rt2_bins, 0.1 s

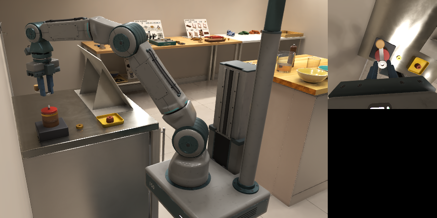R 425 -442 181, 0 -1 -100, -90 -44 0, 25. Base. Camera 613 666 552, -51 -77 -38, -84 54 3

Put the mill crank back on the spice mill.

0 128 128 124 128 128 128 255 128 128 128
